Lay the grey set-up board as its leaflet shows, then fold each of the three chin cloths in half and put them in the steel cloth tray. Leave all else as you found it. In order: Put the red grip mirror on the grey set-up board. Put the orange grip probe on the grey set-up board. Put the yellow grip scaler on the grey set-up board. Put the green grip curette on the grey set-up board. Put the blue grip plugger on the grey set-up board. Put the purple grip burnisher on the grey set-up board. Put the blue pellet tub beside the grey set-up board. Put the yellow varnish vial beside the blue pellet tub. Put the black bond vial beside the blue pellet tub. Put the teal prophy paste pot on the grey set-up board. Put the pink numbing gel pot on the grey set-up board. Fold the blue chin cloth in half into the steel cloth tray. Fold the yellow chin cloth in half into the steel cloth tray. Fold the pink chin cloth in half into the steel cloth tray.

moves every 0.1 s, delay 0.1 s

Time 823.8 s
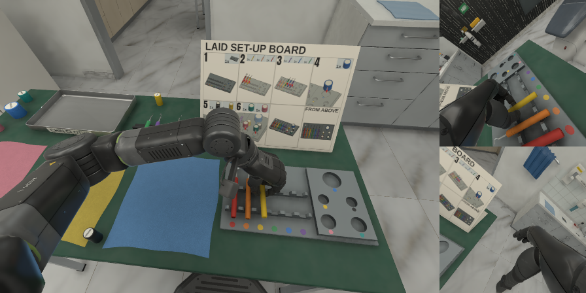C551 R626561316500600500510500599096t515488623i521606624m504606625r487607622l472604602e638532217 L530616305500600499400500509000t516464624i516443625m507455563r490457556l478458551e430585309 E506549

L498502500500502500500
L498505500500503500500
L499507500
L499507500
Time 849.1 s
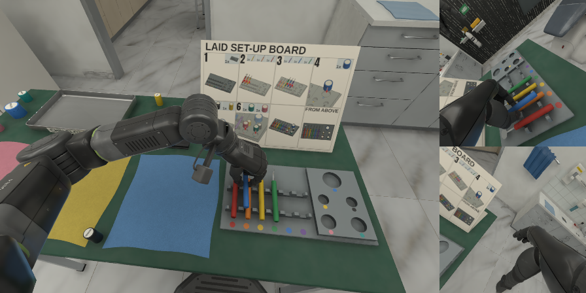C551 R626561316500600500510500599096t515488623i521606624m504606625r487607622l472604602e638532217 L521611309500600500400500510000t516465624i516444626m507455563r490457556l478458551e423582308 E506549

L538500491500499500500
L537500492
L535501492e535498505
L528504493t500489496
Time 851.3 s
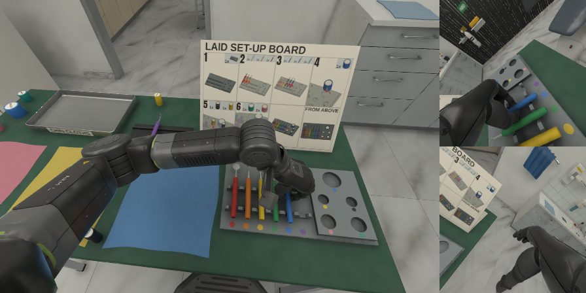C551 R626561316500600500510500599096t515488623i521606624m504606625r487607622l472604602e638532217 L546620304500600502400500508000t515465624i516444626m507455563r490457556l478458551e446587310 E506549

L499500500
hold
hold
Lt501491498i501508497
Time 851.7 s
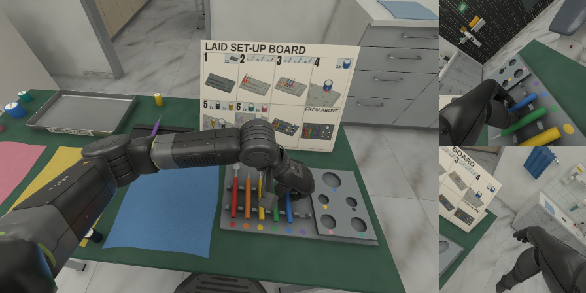C551 R626561316500600500510500599096t515488623i521606624m504606625r487607622l472604602e638532217 L546620304500600502400500508000t515465624i516444626m507455563r490457556l478458551e446587310 E506549

Lt500497499i500503499
Lt500501500i500499500
Lt500501500i500499500
Lt500502500i500498500
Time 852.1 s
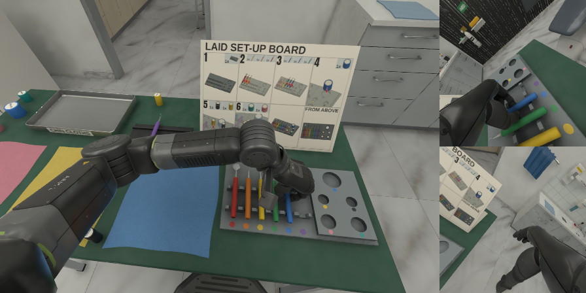C551 R626561316500600500510500599096t515488623i521606624m504606625r487607622l472604602e638532217 L546620304500600502400500508003t515466624i516442626m507455563r490457556l478458551e446587310 E506549

Lt500502500i500498500
Lt500504500i499496500
Lt500502500i499496500m500500502r500501501l500501501
Lr500501502
Lt500499500i500498500l500500501
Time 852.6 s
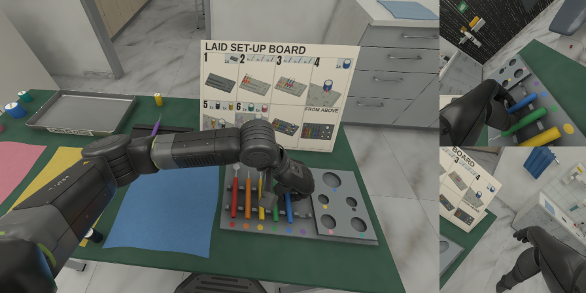C551 R626561316500600500510500599096t515488623i521606624m504606625r487607622l472604602e638532217 L546620304500600502400500508008t515470624i515438626m507455563r490457556l478458551e446587310 E506549

Lm500500502r500500502l500500502
hold
Lm500500502r500500502l501502502
Lt500501500m500500502l501502503
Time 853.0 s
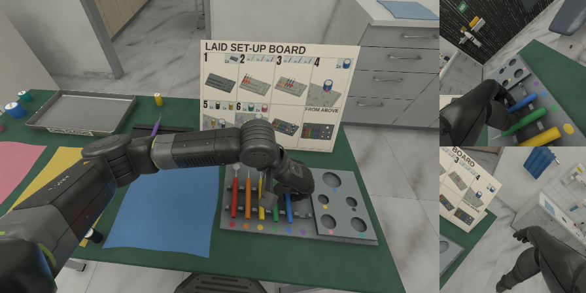C551 R626561316500600500510500599096t515488623i521606624m504606625r487607622l472604602e638532217 L546620304500600502400500508008t515469624i515436626m507455566r490458559l478459554e446587310 E506549

Lm500502505r500503504l500500503
L499498500r500502504l500500503
L499493499m500501504r500501504
L498486500r500500502
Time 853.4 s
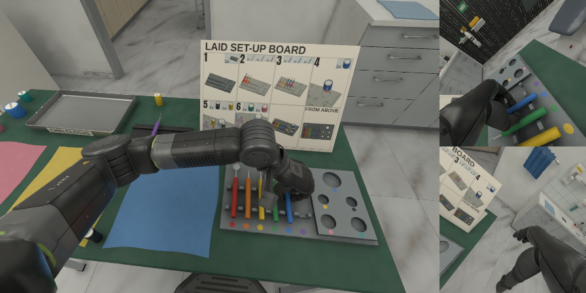C551 R626561316500600500510500599096t515488623i521606624m504606625r487607622l472604602e638532217 L546620304500600502400500508008t515470624i515436626m507457571r490460563l478460557e446587310 E506549

L488480503m499500502r500500502l501500501
L476479506m499500502
L462486510m500499502l500500501
L453493512
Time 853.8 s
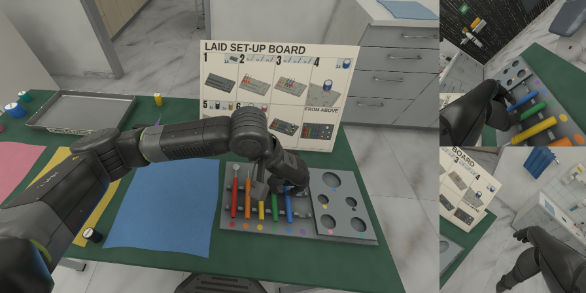C551 R626561316500600500510500599096t515488623i521606624m504606625r487607622l472604602e638532217 L540613305500600502400500508008t515470624i515436626m506457573r490460565l479460559e441584311 E506549

L449498513
L448498514
L448497514
L449497513
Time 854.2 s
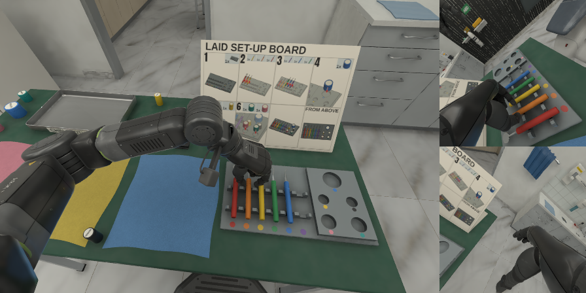C551 R626561316500600500510500599096t515488623i521606624m504606625r487607622l472604602e638532217 L519612311500600502400500508008t515470624i515436626m507456574r490460566l478460559e422582308 E506549

L449498513
L449498514
L449498516
L450498518e465486478
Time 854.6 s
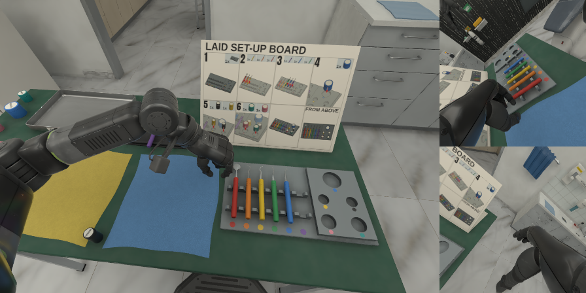C551 R626561316500600500510500599096t515488623i521606624m504606625r487607622l472604602e638532217 L498611317500600502400500508008t515470624i515436626m507456574r490460566l478460559e404579300 E506549

L453499522
L455499526
L455500529
L456500530
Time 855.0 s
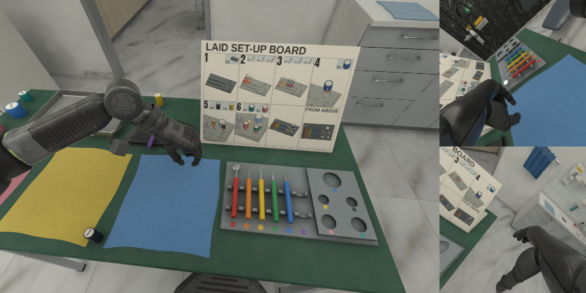C551 R626561316500600500510500599096t515488623i521606624m504606625r487607622l472604602e638532217 L479611327500600502400500508008t515470624i515436626m507456574r490460566l478460559e391575291 E506549

L456501530
L458501531
L463500536
L469500541499501501500
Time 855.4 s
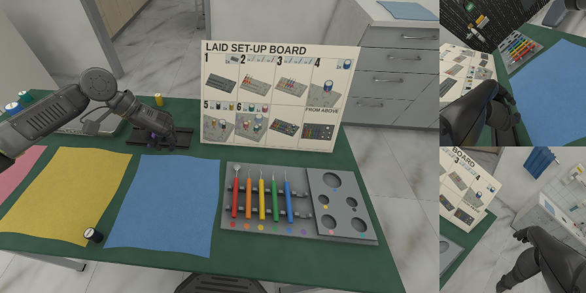C551 R626561316500600500510500599096t515488623i521606624m504606625r487607622l472604602e638532217 L461611340500600502400500508008t515470624i515436626m507456574r490460566l478460559e387572287 E506549

L474500545
L477500545499501500500
L483503536500501500500
L487507527500501501500e516496516
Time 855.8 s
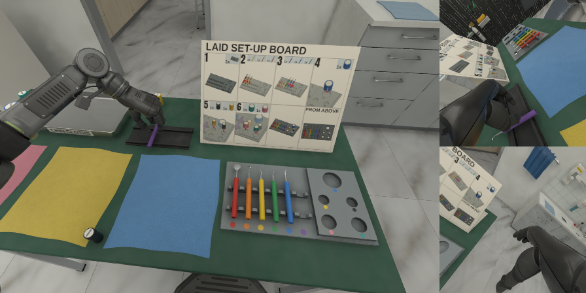C551 R626561316500600500510500599096t515488623i521606624m504606625r487607622l472604602e638532217 L451611358501600500400501510008t515470624i515436626m507456574r490460566l478460559e393572294 E506549

L493510514
L497510504
L499507499
hold
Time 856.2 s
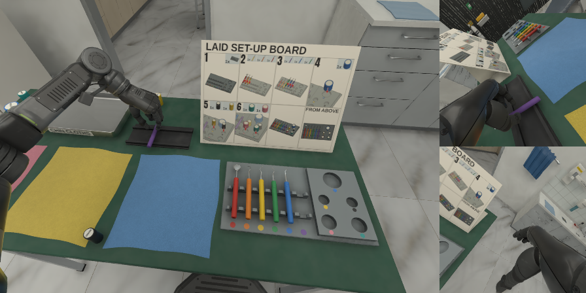C551 R626561316500600500510500599096t515488623i521606624m504606625r487607622l472604602e638532217 L448616363500600499401500511008t515470624i515436626m507456574r490460566l478460559e398572298 E506549

L500499500
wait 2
L499500500
L499501500
L500504500
L500506500500500499500
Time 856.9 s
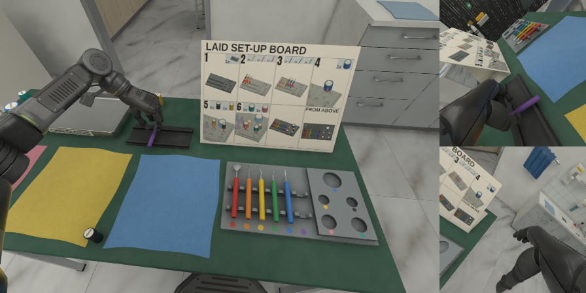C551 R626561316500600500510500599096t515488623i521606624m504606625r487607622l472604602e638532217 L448616363500600500401500511008t515470624i515436626m507456574r490460566l478460559e398572298 E506549

L499507500
L499507500
L499507500
L500505499
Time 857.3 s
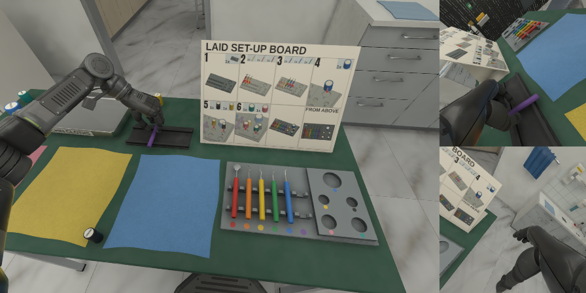C551 R626561316500600500510500599096t515488623i521606624m504606625r487607622l472604602e638532217 L448619363500600500401500511008t515470624i515436626m507456574r490460566l478460559e398574298 E506549

L500503499
L500501500
L499501500
hold
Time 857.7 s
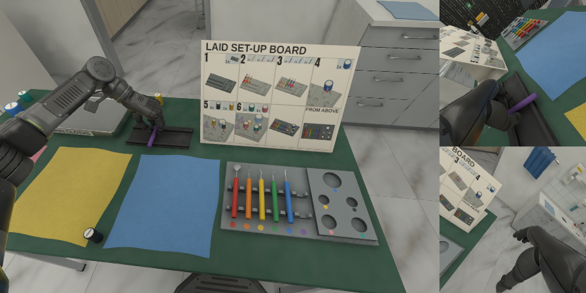C551 R626561316500600500510500599096t515488623i521606624m504606625r487607622l472604602e638532217 L449621363500600500401500511008t515470624i515436626m507456574r490460566l478460559e399574298 E506549

hold
hold
Lt500496500i500507499
hold
Lt500496500i501506500
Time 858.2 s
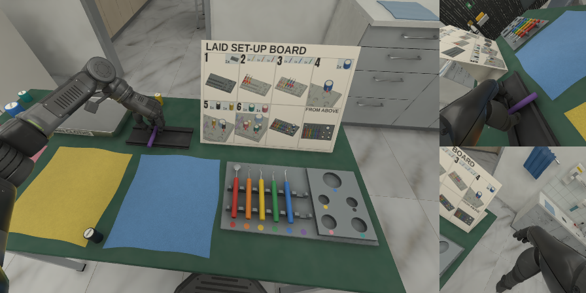C551 R626561316500600500510500599096t515488623i521606624m504606625r487607622l472604602e638532217 L448621363500600500401500511007t515469624i515438626m507456574r490460566l478460559e399574298 E506549

Lt500501500
Lt501497499i501503499
Lt501492498i501507497m500500497r500500498l501500498
Lt501488496i501509496r500500497
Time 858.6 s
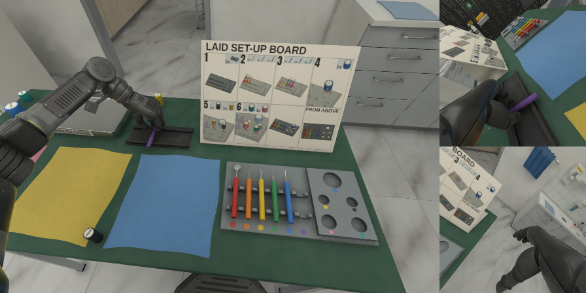C551 R626561316500600500510500599096t515488623i521606624m504606625r487607622l472604602e638532217 L448621363500600500401500511003t515468624i516443626m507456574r490460566l478460559e399574298 E506549

Lm500500497r500500497l501499497
Lt501489497i501509497m500500497r500500497
Lm500500497r500500497l500500498
Lm500500497r500500497l500500498
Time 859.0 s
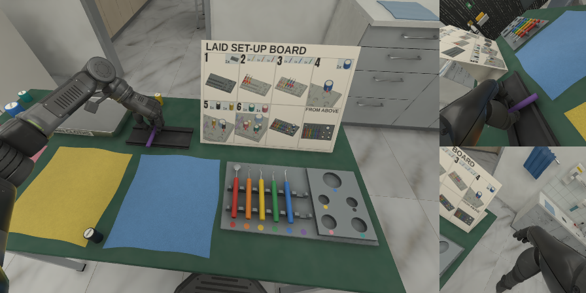C551 R626561316500600500510500599096t515488623i521606624m504606625r487607622l472604602e638532217 L448621363500600500401500511001t515465624i516443625m507456570r490460562l479460556e399574298 E506549

Lm500500497r500500497l500500498
hold
L500498500m500500497r500499498l500499498
L500496500
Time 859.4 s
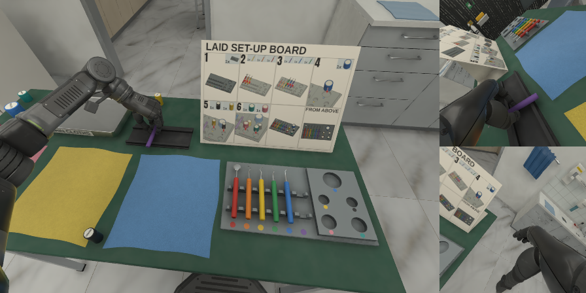C551 R626561316500600500510500599096t515488623i521606624m504606625r487607622l472604602e638532217 L448621363500600500401500511001t515465624i516443625m507456567r490460559l479460553e399574298 E506549

L499493499m500500497r500499498l500499498
L499490499
L499488499
L500488498m500499499r499498499
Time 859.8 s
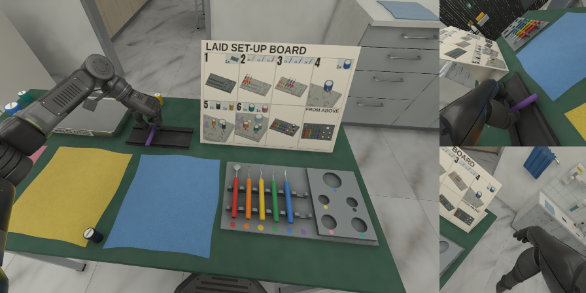C551 R626561316500600500510500599096t515488623i521606624m504606625r487607622l472604602e638532217 L448619363500600500401500511001t515465624i516443625m507456563r490459557l478458551e398574298 E506549

L500489496
L500491493
L500493491
L499495491
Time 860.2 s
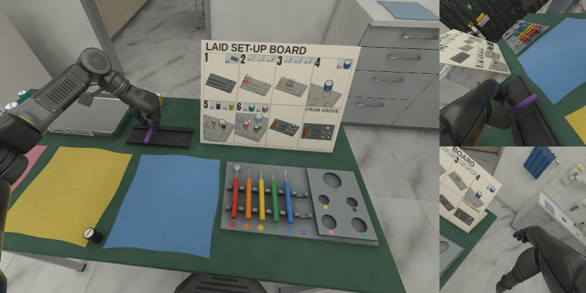C551 R626561316500600500510500599096t515488623i521606624m504606625r487607622l472604602e638532217 L449615362500600500401500511001t515465624i516443625m507455563r490457556l478458551e397572297 E506549

L500496492
L500497495
L500499497
hold
